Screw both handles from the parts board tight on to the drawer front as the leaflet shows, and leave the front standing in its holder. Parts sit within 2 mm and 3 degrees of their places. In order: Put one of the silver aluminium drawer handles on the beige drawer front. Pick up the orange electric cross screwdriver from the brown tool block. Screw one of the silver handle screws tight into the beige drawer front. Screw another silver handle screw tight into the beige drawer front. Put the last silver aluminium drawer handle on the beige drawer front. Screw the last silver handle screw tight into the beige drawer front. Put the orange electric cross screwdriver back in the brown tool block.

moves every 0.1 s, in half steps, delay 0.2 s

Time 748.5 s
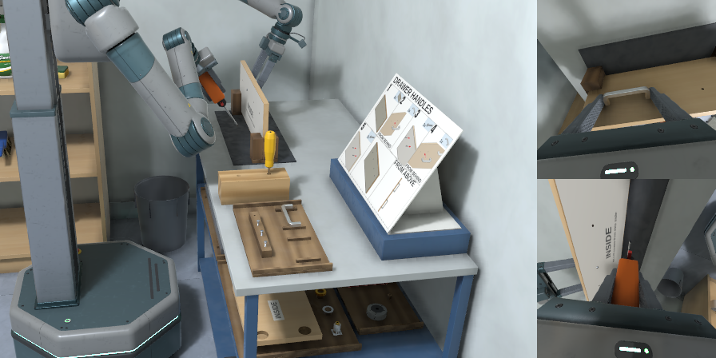C526 R464684776534581548413547483041e455675673 L491687810458590492518499402105e450604860

R537464368496500539500e552426365
R530462362496498533500
R524462362497496528500 L497498499
R519462359497494524500
R515462358499494521500
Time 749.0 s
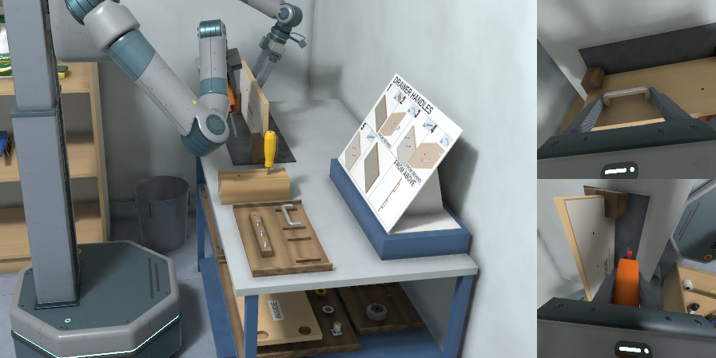C526 R473677749509589545404519482041e463662645 L491687810458590492518499402105e450604860

R512464357499492517500
R508466358501492515500e456436365
R508466356499492511500e447434370
R506466357501490508500
R506468357500490506500
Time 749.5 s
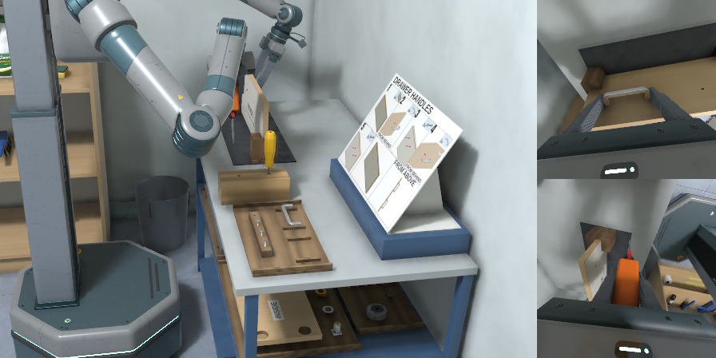C526 R476670719494589544403505476041e456648616 L491687810458590492518499402105e449604860

R506470357500490506500 L498498501
R506474357499490504500
R508476356499490503500
R511480355498490501500
R514482356500490500500e426410429
